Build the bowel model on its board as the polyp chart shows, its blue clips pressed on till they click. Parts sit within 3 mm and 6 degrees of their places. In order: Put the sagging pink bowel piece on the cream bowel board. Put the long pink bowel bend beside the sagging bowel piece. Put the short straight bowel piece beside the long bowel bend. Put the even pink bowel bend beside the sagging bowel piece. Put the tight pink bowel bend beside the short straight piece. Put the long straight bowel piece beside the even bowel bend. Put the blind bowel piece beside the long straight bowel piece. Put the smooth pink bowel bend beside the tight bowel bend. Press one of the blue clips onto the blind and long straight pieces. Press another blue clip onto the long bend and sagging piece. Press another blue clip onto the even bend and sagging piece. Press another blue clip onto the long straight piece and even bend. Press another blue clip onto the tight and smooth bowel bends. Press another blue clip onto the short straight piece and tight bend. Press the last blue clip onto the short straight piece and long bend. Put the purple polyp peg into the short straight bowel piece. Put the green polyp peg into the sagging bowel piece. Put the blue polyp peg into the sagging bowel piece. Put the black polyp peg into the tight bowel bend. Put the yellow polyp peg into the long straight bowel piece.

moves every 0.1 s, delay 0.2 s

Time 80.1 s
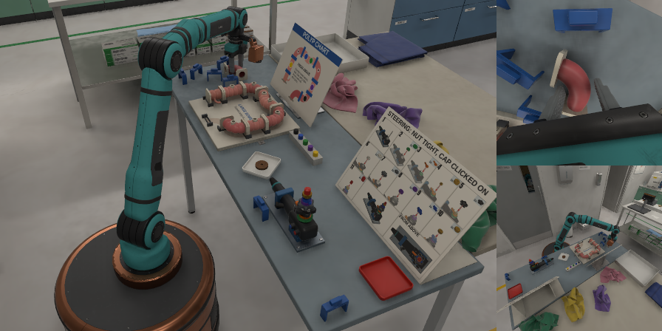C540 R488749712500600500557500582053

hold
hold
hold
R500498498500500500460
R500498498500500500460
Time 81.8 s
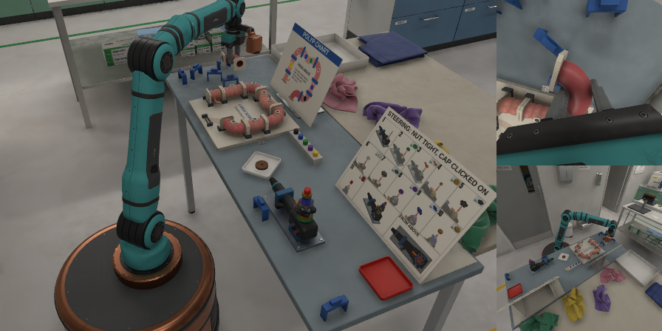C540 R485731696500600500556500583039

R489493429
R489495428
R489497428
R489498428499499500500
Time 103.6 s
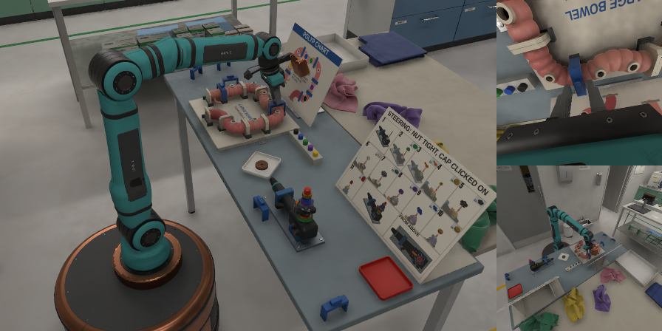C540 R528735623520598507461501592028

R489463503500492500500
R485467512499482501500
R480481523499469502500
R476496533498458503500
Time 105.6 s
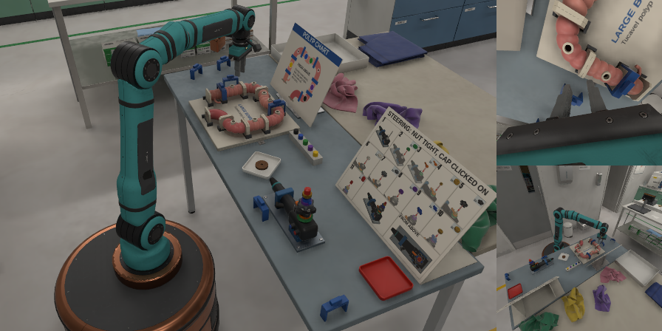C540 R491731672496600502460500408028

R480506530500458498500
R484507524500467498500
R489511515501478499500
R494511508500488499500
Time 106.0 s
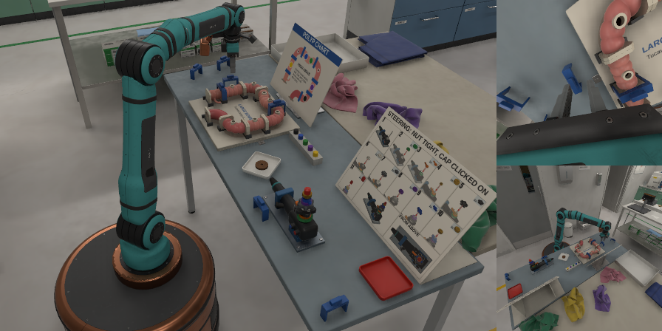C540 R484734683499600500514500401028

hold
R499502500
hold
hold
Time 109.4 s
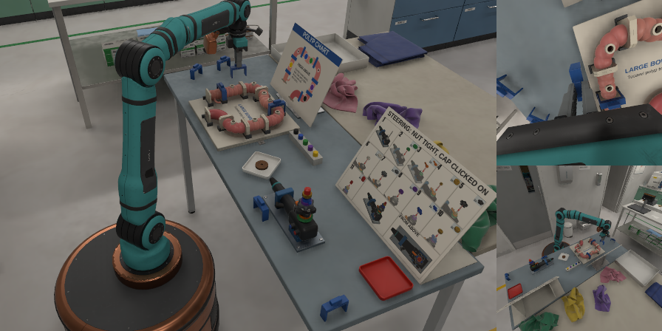C540 R493725676500600500532500405011

R542497457500496499500
R537502463
R526509474499498499500
R515514485
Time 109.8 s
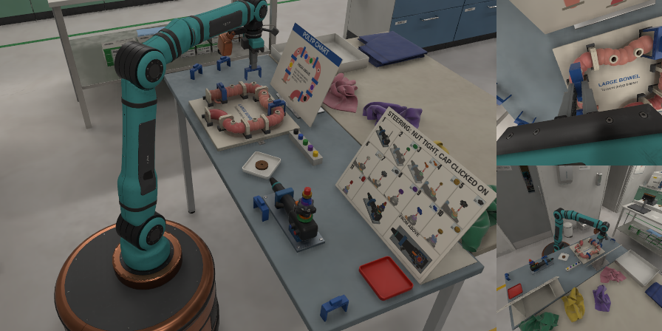C540 R508720662500600500536500407011

R505512493
R501506497500500500500
hold
hold
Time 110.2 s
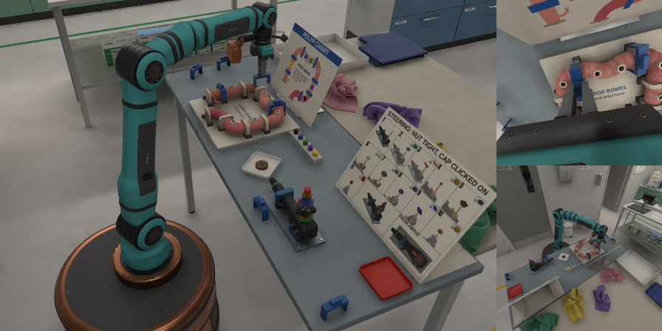C540 R515725655500600499538499408011

hold
hold
hold
R499499500
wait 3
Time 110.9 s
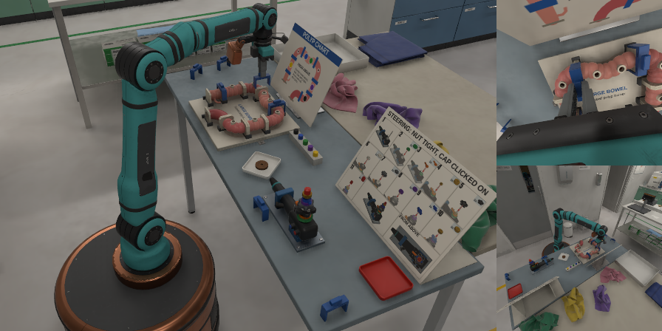C540 R515725655500600500538500408011

R499504499
R499510500499499499500
R500518500
R500521500
R500522499500500500500
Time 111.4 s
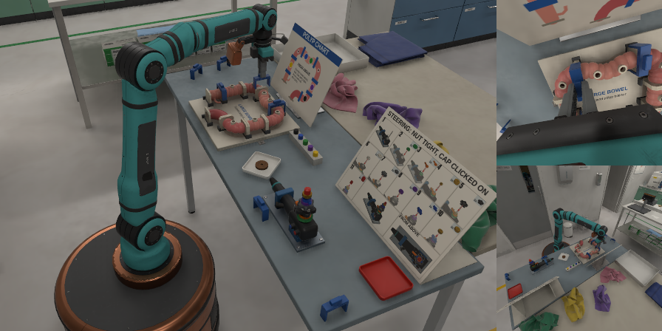C540 R515727655500600499539499408011

R499521499
R499518499
R499514499
R500511499
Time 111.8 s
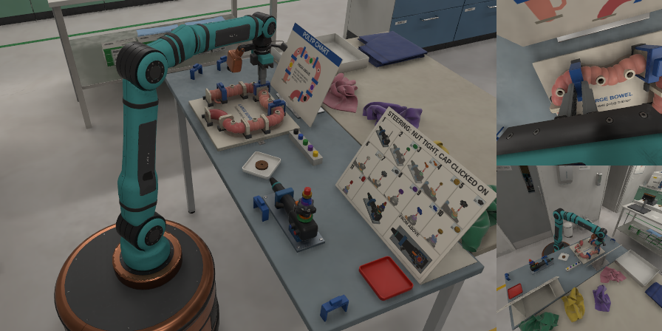C540 R515734655501600499539499408011

R499510499
R499503499
R499497499
R499495499
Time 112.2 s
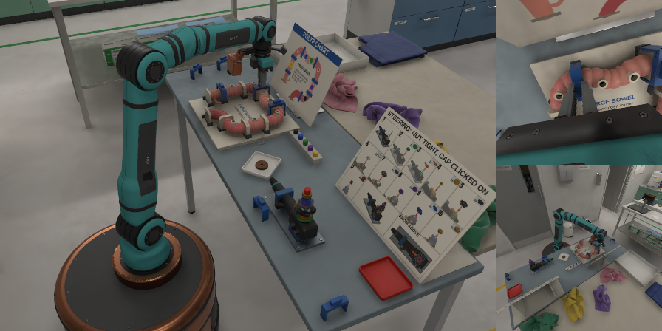C540 R515737655501600499539499408011

hold
hold
hold
R499495499500500500517
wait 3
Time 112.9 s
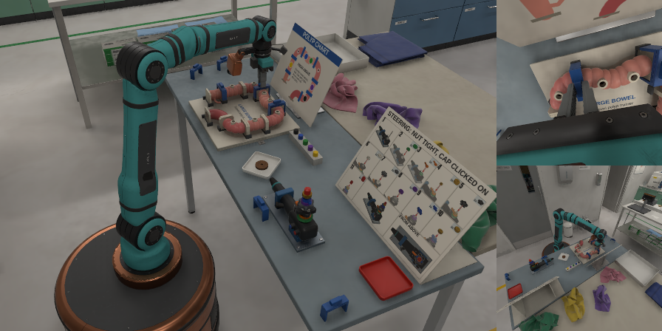C540 R515736655501600499539499408028

R500494500
R499484500
R494478509500499500500
R486479523500497500500
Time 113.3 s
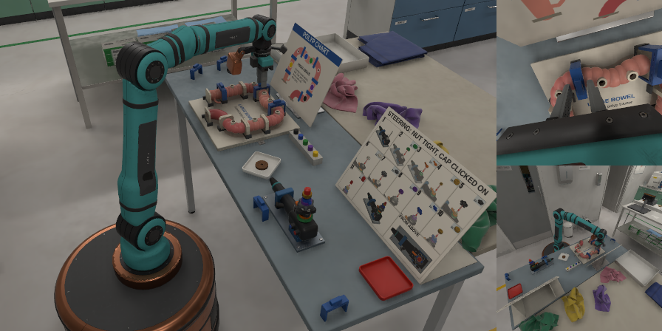C540 R515735655501600499539499408028

R478486539500495500500
R472494550500493500500
R469499554500492500500
R468502556500492500500
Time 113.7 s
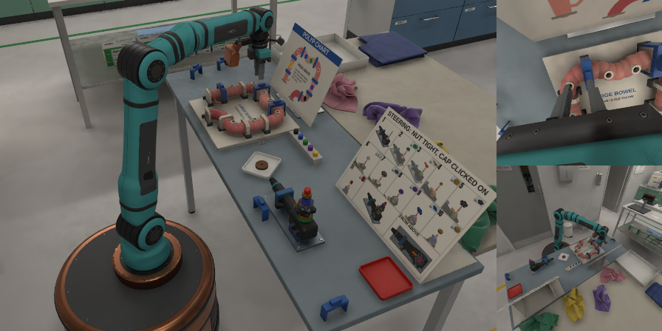C540 R511729662501600499541499409028

R468504556501492501500
R468504556501493501500
R469505556501493501500
R468505556501492500500
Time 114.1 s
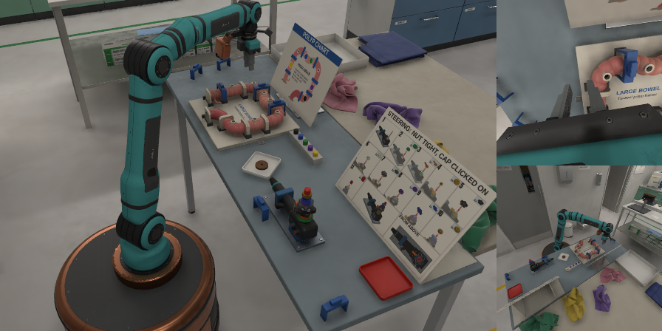C540 R501729681501600498550498413028

R468504556501492500500
R468504556501492500500
R469504555501492501500
R469504555501492501500
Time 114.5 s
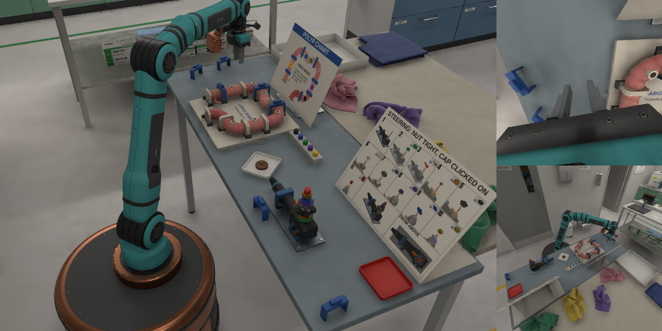C540 R488732702501600499558499419028

R470504552501493501500
R472504548501494500500
R478507538501495500500
R486510524
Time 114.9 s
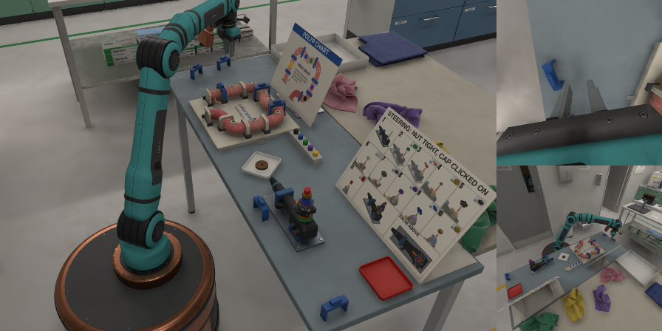C540 R479733719500600499564499424028

R493511512501498501500
hold
hold
hold
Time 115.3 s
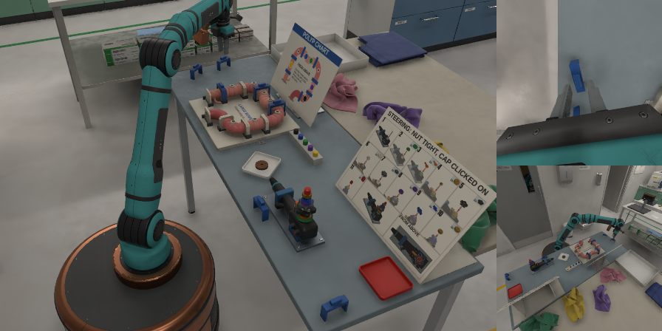C540 R473737730500600500568500426028

hold
R500506499
R500513499
R500517499
R500516498
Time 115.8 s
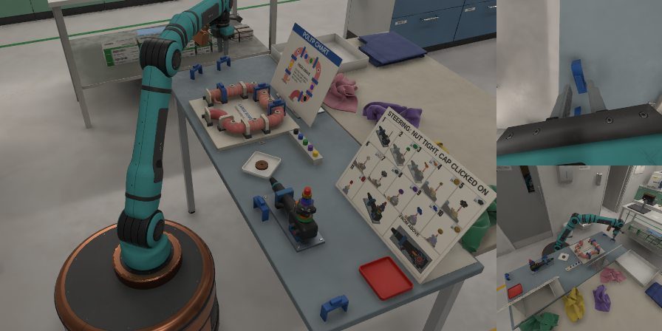C540 R473738730500600500568500427028

R500509498
hold
hold
hold
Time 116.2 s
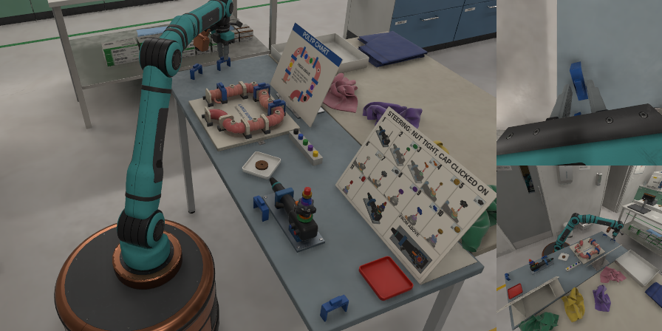C540 R473744730500600500568500427028

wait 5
R500498499500500500472
hold
hold
hold
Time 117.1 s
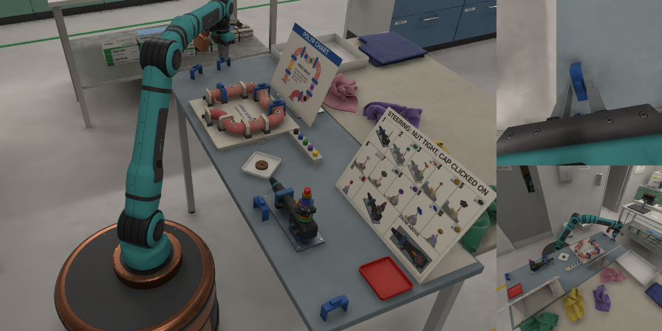C540 R473744730500600500568500427016

R500493498
R500482498
R502472491500506500500
R506467478500517500500
R512468462500529500500
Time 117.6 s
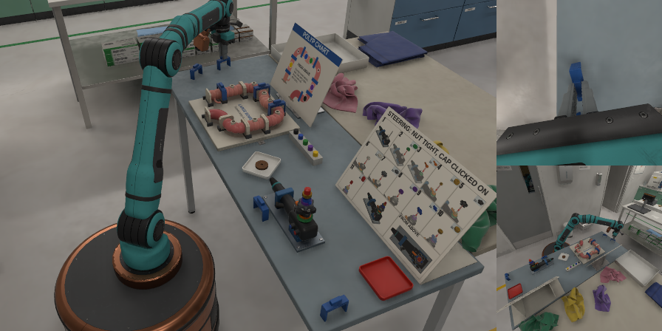C540 R473742730500600500568500427011

R516472449500540500500
R519477441500546500500
R520481438500549500500
R520483438500550500500
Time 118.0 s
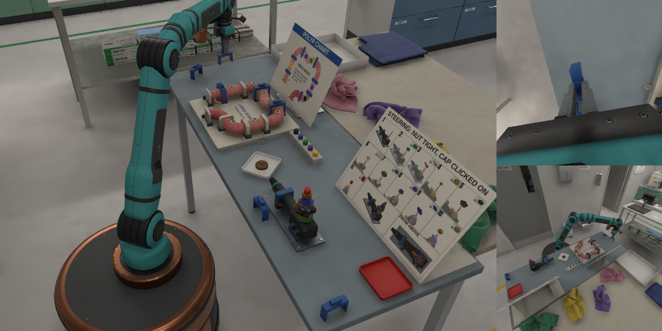C540 R476732720499600500545500411011

R519483438500550500500
R519483438500550499500
R519482437500550499500
R520484437500550500500
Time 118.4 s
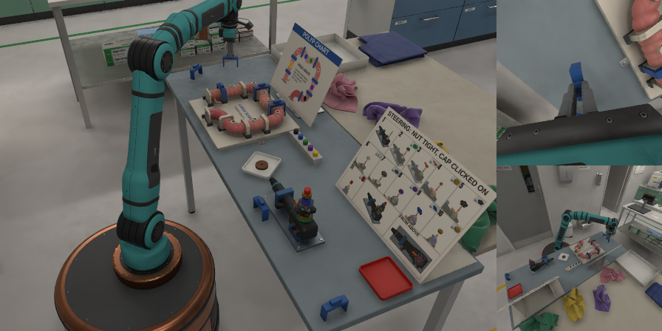C540 R484726697499600500480500402011

R520487438500549500500
R518492442499546500500
R516497448499541500500
R512503460500532500500
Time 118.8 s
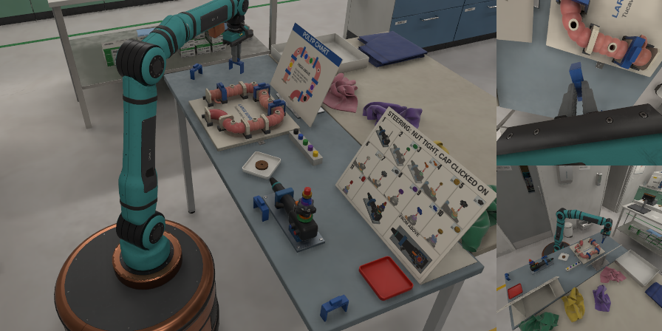C540 R490721679499600501434500425011

R508511474500520499500
R503512487500510499500
R501508495
hold
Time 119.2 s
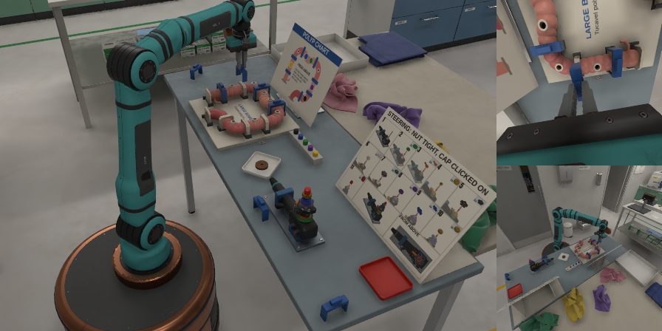C540 R495722664499600501409500458011

hold
R500499499500500500500
hold
R500499499
R499499499
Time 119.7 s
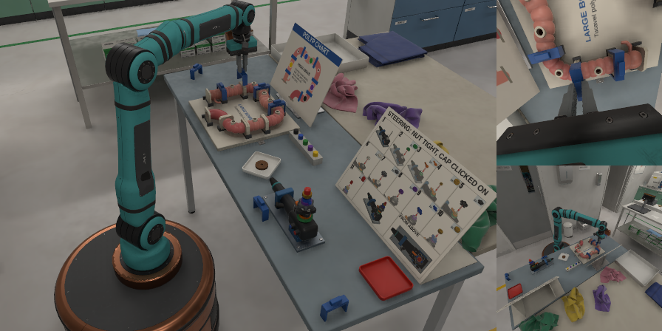C540 R495725663500600500408500461011

R499504498
R500510498
R500517499
R500522499
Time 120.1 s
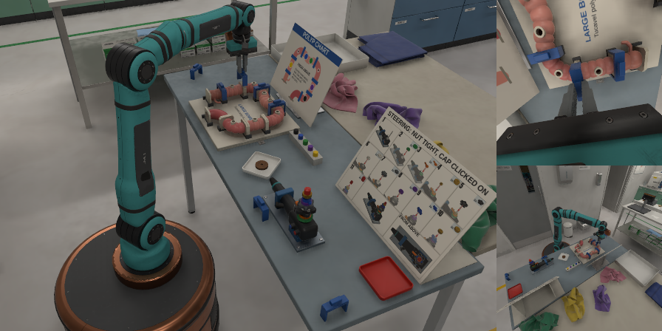C540 R495726663500600500408500461011

R499523499
R500522499
R500518499
R500514499
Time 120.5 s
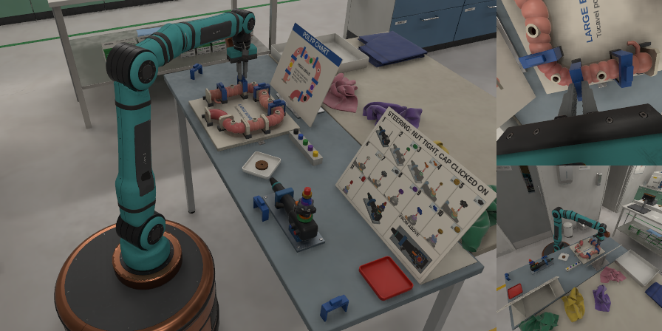C540 R495733663500600500408500461011

R499511499
R499510499
R500504499
R500497499
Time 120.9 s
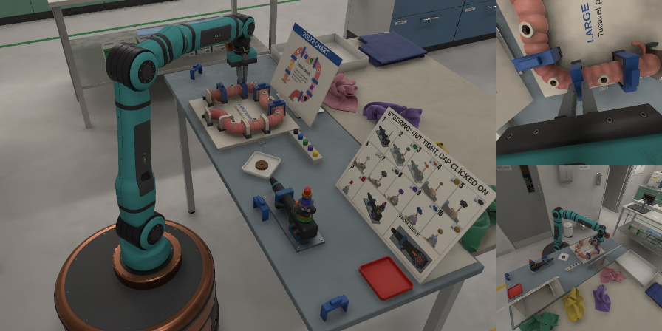C540 R495736663501600501408501461011

R500495499
hold
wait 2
R500495499500500500517
hold
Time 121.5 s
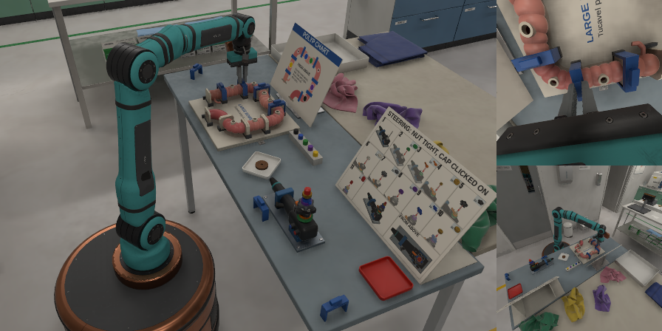C540 R495736663500600500408500461011

hold
hold
R499494499
R498484500500501500500
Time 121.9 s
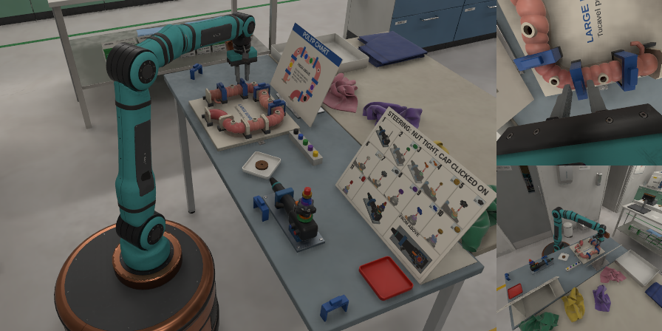C540 R495735663500600500408500461028

R491477506501505500500
R480478518501510500500
R468485529500516500500
R460494536500520500500
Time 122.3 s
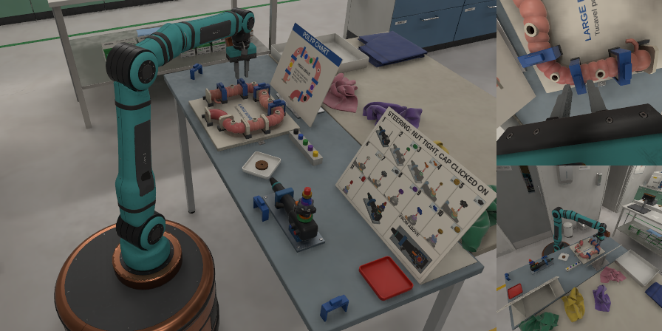C540 R494731664500600501407500464028

R456500539500522500500
R455504540500523500500
R455504540500523500500
R456505540500523500500
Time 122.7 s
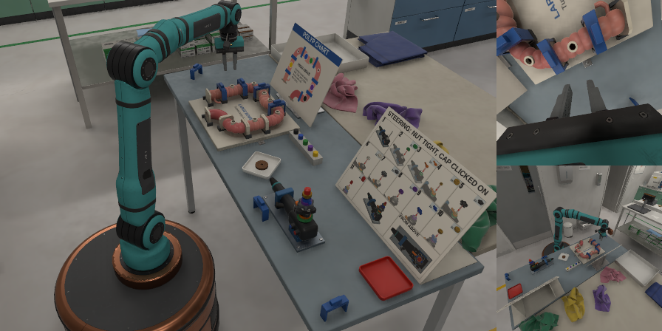C540 R481729676500600500401500487028

R456505540500522500500
R456505540501522501500
R456505540501522501500
R456505539501523501500
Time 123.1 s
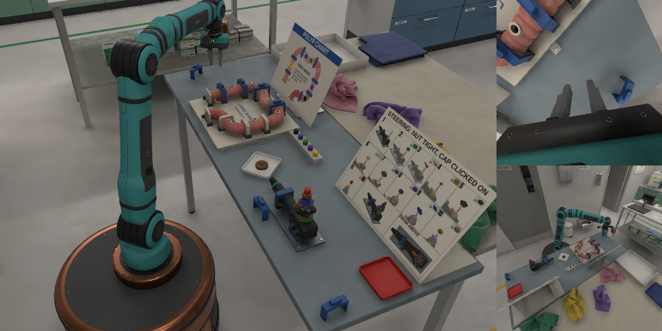C540 R463731692501600499401501517028

R457505538500522500500
R460505535500520500500
R468507528500516500500
R479511518501510501500
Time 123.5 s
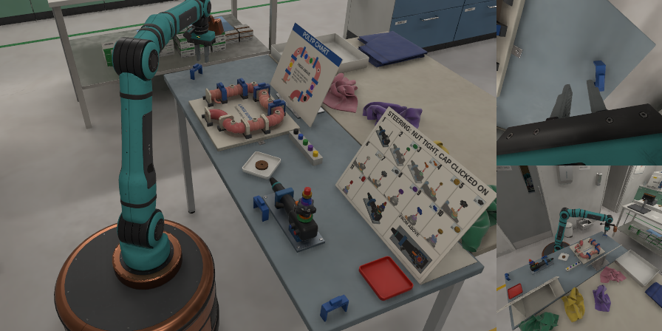C540 R450733704500600499408501540028

R489511508501505501500
R496507502
R499502500500501500500
hold
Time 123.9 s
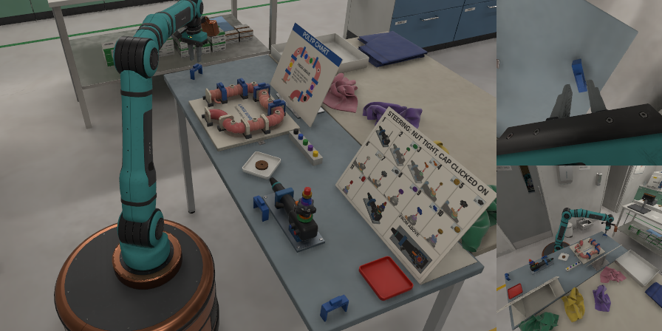C540 R443737710500600500414500550028

hold
hold
R499506498
R499513498
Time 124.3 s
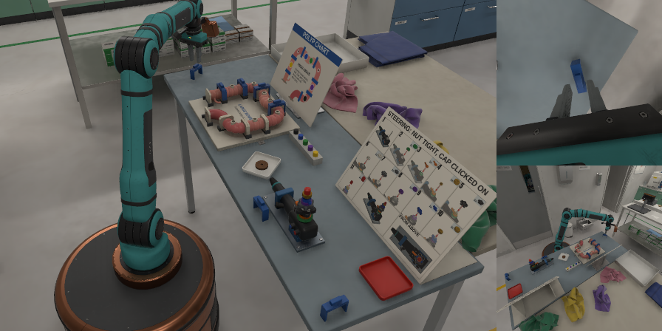C540 R443737711500600500414500551028

R499517498
R500516498
R500510498
hold
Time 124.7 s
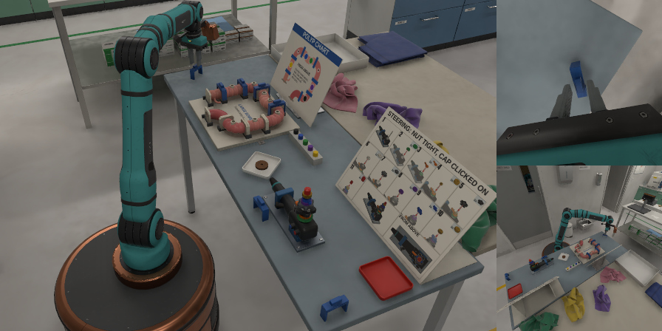C540 R443742710500600499414500551028

R500500499
hold
hold
R500498499501500500472
hold
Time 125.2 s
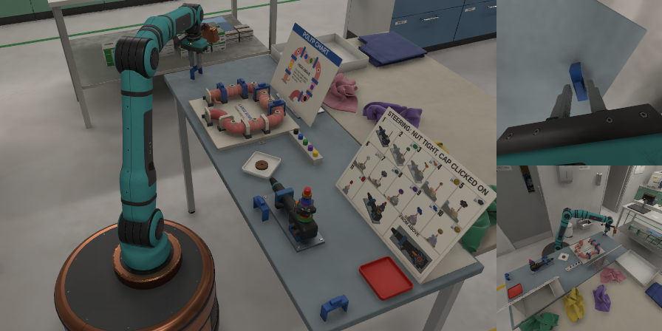C540 R443744710500600500414500551028

hold
R500499499500500500500
R500493498
R500481498
R503470489500502500500
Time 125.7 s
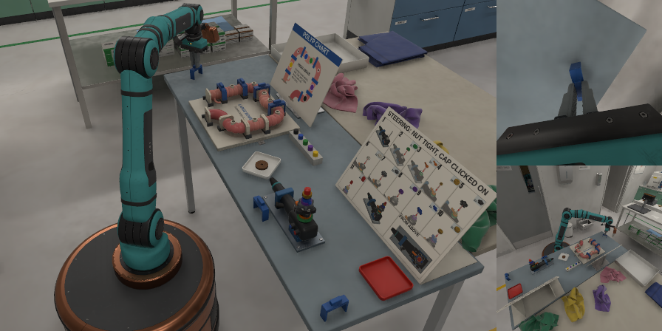C540 R443744710500600500414500551011

R508464475500504500500
R514465458500507500500
R518469445500509500500
R521473438500510500500
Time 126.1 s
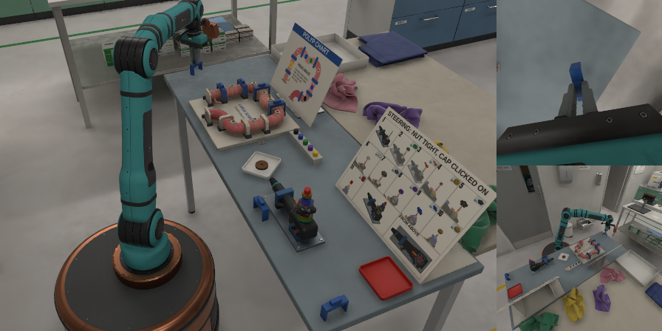C540 R445735706500600500415500553011

R522477436499510500500
R522477435499511500500
R522478435499511500500
R522478435500511499500
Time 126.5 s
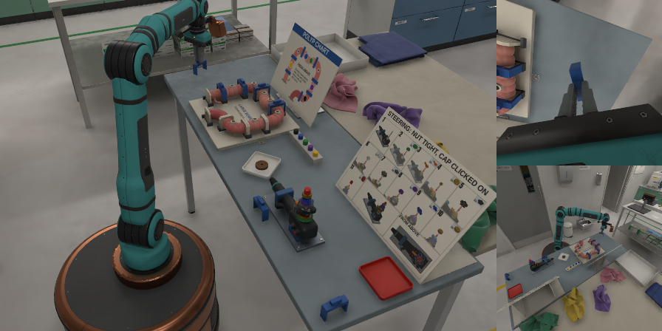C540 R452726686499600500422499563011

R522478434500511499500
R522480434499511499500
R522484433499511500500
R523491433499511500500
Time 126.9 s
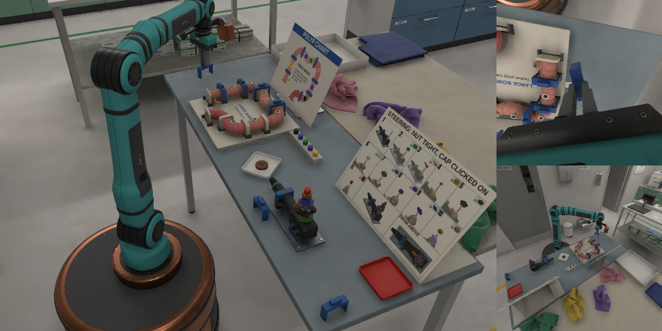C540 R459720667500600500430499571011

R523496432499511500500
R523501432499511499500
R522504432499511499500
R522506432499511499500
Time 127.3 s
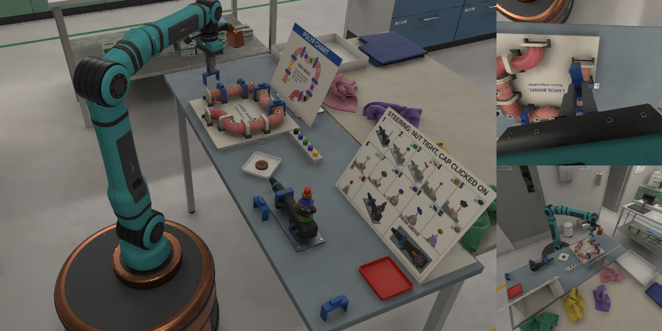C540 R466716644499600500440499580011

R523506432499511500500
R522507435499511500500
R521507439499510500500
R516510451499508499500
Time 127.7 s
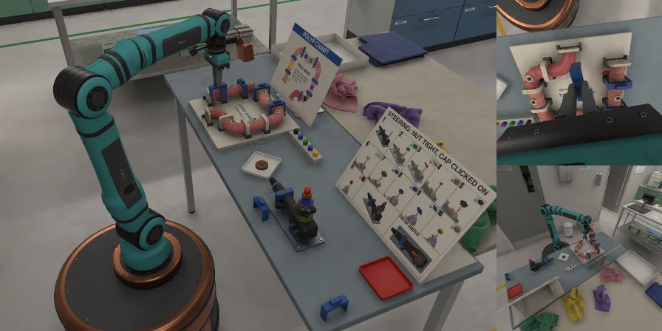C540 R474718621499600500451500587011

R511514468499505499500
R505515484
R502510494
hold
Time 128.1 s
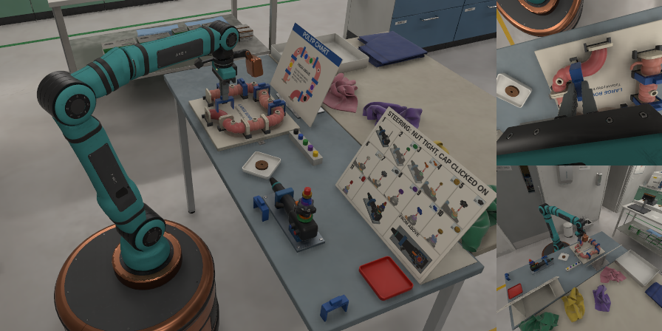C540 R481722603499600500461500592011

hold
hold
R500505500501500500500
R500512500501500499500
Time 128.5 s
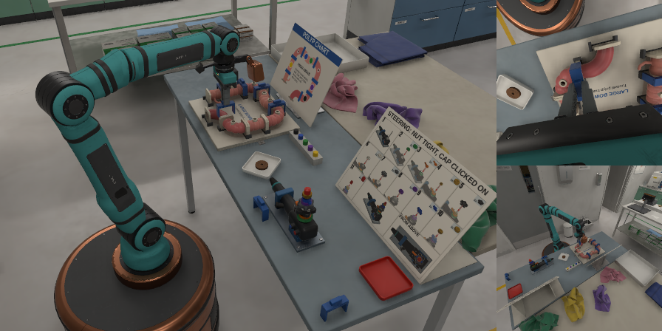C540 R481724602499600499461501592011

R500519500
R500523499
R500523499501500500500
R500522499
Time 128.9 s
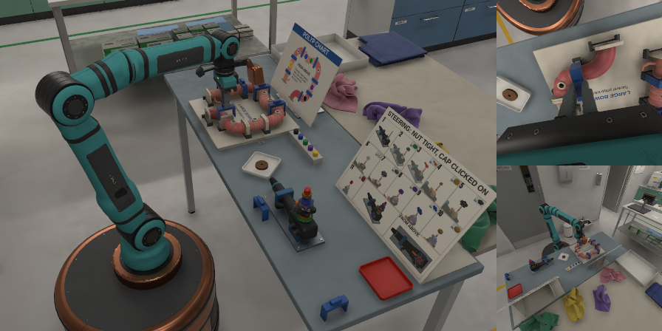C540 R481729603500600500461500592011

R499518500
R499514500
R499511500
R500510499
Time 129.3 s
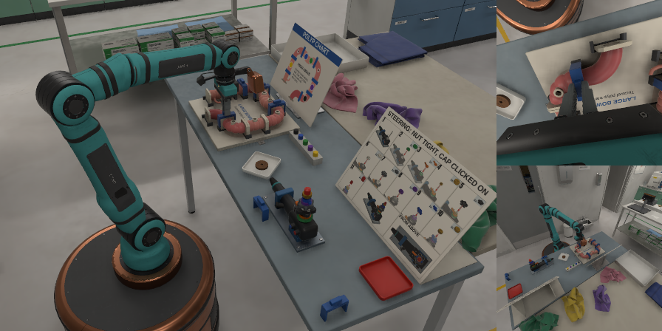C540 R481736603500600500461500592011

R500504499
R500497499
R500496499
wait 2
R500496499500500500517
hold
